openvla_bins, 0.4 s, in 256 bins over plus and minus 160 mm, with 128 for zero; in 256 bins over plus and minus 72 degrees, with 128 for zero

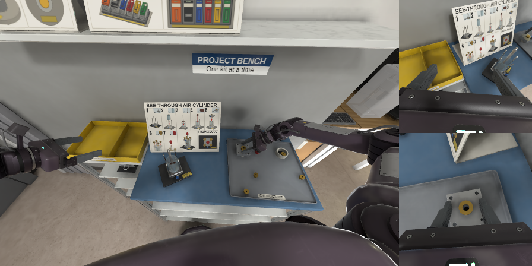R 260 84 780, -61 42 67, 19 -75 64, 54. L -405 47 479, 42 -16 89, 86 39 -33, 110. Base. Camera 705, 0 -65 -76

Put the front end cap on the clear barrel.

128 128 128 128 128 128 32 128 128 128 128 128 128 255 128 128 128
